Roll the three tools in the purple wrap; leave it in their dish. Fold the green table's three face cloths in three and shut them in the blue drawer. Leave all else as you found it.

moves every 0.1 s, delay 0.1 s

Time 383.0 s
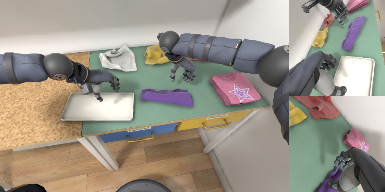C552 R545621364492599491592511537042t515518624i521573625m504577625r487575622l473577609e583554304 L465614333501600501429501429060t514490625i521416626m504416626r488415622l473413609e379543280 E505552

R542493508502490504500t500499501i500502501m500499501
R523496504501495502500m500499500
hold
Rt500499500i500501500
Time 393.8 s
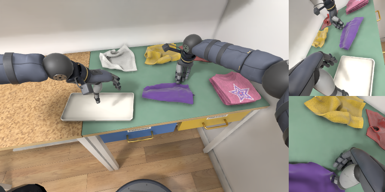C552 R545635373492591460517540590021t515529624i521565625m504565626r487565621l472567610e587563302 L465614333501600501429501429085t515503625i521403626m504404626r488403622l473402606e379543280 E505552

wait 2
R500499500
hold
R500497503 L503500500500498500500
R501496506 L507500501500496500500
R502494508 L512500502500496500500
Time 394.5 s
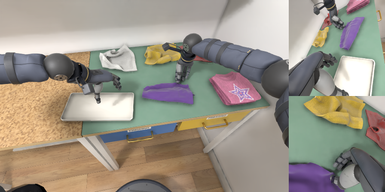C552 R545633374492592460517540590021t515529624i521565625m504565626r487565621l472567610e586562303 L467614333501600501431501427085t515503625i521403626m504404626r488403622l473402606e380543281 E505552

R503492508 L516500502500496500500
R505490506504504499500 L519500503500494500500
R508489503507507497500 L522500504500492500500
R511487500509509496500 L526500504500491500500
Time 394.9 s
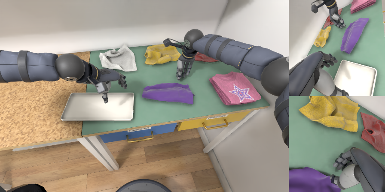C553 R548630377492594466523535591021t515529624i521565625m504565626r487565621l472567610e587560303 L475614335501600500438501421085t515503625i521403626m504404626r488403622l473402606e386543289 E505552

R513486500510511496500 L531499505501491500500
R516485500511511496500 L534500505500491500500e532498528
R517485500511511496500 L536500506500491500500e537496528
R518485499510511497500 L538500506500491500500
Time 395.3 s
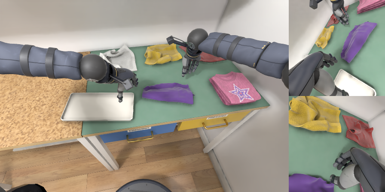C552 R553624377493598480537521591021t515529624i521565625m504565626r487565621l472567610e593556300 L487614337501600500448501414085t515503625i521403626m504404626r488403622l473402606e396543298 E505552

R519485499509511497500 L538500506500491500500
R520485499507510498500 L538500507501490500500
R520485498504509499500 L539501507501490500500e546502520
R523485497502509500500 L541503507500491500500e548501517
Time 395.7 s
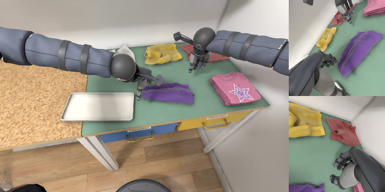C553 R563617378494600494553508584021t515529624i521565625m504565626r487565621l472567610e601551296 L506615340501600501463501407085t515503625i521403626m504404626r488403622l473402606e418544311 E505552

R525486495501509500500 L542504507500491500500e549504514
R526486492501509501500 L543506507500491500500e550508511
R527485491501509501500 L544506507501491500500e551509508
R529485490501509501500 L545508507501491500500e554509504
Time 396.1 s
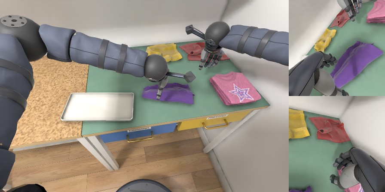C553 R574611375493600497564507576021t515529624i521565625m504565626r487565621l472567610e608548291 L525617344500600501476501403085t515503625i521403626m504404626r488403622l473402606e440546316 E505552

R528486490502508501500e517491485 L543507507500491500500
R517492493501505500500e510495491 L527505505500494500500
R505496498e502497498 L509501502
hold
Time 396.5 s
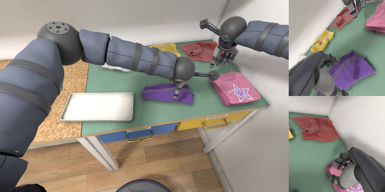C552 R582607372492600500570506571021t515529624i521565625m504565626r487565621l472567610e612545288 L537619346500600501485500401085t515503625i521403626m504404626r488403622l473402606e454549316 E505552

hold
hold
hold
R502500499
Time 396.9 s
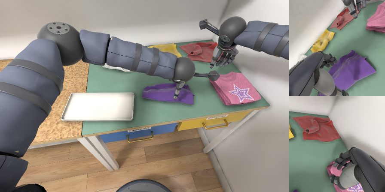C552 R582607372492600499570506571021t515529624i521565625m504565626r487565621l472567610e612545288 L537619346500600501485501401085t515503625i521403626m504404626r488403622l473402606e454549316 E505552

R501500499 L500499500
hold
hold
hold
L507510500500499500500t500496500i500503500m500504500r500505500l500504502
